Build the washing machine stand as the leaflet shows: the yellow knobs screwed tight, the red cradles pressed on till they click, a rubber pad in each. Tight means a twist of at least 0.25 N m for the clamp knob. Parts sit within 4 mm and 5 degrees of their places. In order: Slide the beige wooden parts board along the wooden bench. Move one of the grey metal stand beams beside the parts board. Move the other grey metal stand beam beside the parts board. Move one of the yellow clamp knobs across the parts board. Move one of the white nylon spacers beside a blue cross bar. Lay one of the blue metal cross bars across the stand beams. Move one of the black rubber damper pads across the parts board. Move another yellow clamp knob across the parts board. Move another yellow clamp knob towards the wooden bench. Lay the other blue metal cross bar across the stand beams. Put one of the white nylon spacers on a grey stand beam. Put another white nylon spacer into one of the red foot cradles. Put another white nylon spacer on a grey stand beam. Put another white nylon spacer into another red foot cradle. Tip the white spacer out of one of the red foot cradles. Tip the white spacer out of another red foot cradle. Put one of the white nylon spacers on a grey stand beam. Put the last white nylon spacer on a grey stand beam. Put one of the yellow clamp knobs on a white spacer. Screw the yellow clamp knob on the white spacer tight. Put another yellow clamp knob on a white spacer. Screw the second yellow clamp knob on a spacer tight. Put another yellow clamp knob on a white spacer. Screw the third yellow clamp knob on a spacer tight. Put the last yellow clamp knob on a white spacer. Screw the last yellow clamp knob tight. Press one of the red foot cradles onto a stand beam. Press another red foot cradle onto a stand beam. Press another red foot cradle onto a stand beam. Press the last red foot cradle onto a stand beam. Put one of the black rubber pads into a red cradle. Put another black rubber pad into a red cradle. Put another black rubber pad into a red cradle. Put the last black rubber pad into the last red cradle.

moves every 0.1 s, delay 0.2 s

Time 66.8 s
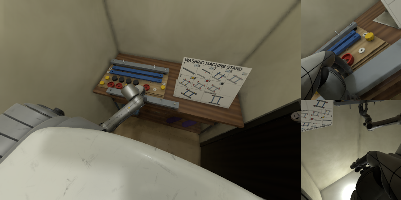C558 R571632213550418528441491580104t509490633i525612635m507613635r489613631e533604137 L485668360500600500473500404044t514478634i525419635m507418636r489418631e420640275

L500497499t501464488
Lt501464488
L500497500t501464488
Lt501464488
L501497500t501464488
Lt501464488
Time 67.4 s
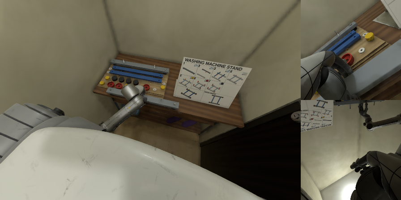C558 R571632213550418528441491580104t509490633i525612635m507613635r489613631e533604137 L485668360500600500474500404044t514478634i525419635m507418636r490418631e420640274

Lt501464488
L500500500500499501500t501464488
L499505501501499501500t501464488
L499507502501499501500t501464488
L500505501t501464488
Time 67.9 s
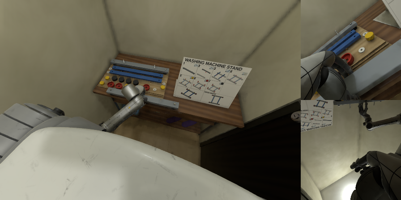C558 R571632213550418528441491580104t509490633i525612635m507613635r489613631e533604137 L485669361499600500474500403044t514478634i525419635m507418636r490418632e420641275

L501501500t501464488
Lt501464488
Lt501464488
Lt501464488
L500501499t500470492i499516497m499509498r500505499
Lt500488498i500506499m500504499r500502500
Lt500501500i500499500m500499500r500499500
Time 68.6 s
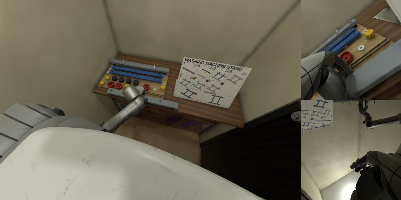C558 R571632213550418528441491580104t509490633i525612635m507613635r489613631e533604137 L485672361499600501475500403044t514478634i525419635m507418636r490418631e421641274

hold
Lm500499500r500499500
Lt500501500i500499500r500499500
L500500499t500502500i500498500m500498500r500497500
Lt499507500i500494500m500494500r500494500
Lt499508500i500492500m500491500r500492500
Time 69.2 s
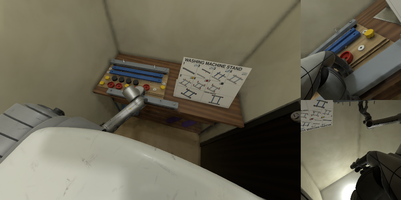C558 R571632213550418528441491580104t509490633i525612635m507613635r489613631e533604137 L485672362499600501475500403049t513481634i525416636m507416636r489415632e421641274

Lt499505500i500494500m500495500r499495500
L500499500i500499500m500499500r499499500
L500494500i499502500m500503500r500502500
L500488500t500499500r500502500
L501478501i500502500
